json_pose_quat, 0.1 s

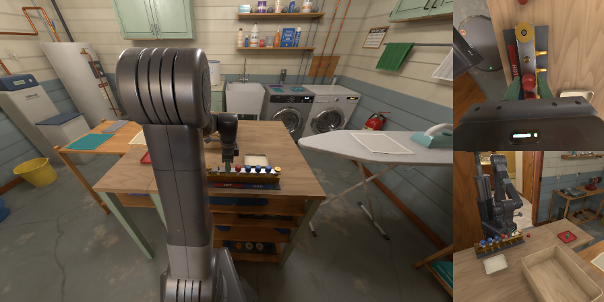R 402 -219 944, 0 0 -100, 92 -39 0, 35. Base. Camera -87 -31 1415, 76 -28 -58, -35 -94 0
{"arm": {"position": [0.402, -0.219, 0.944], "rotation": [0.002, -0.834, -0.552, 0.000], "gripper": 0.035}, "base": [0.000, 0.000, 0.000]}

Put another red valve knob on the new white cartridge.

{"arm": {"position": [0.402, -0.220, 0.944], "gripper": 0.045}}
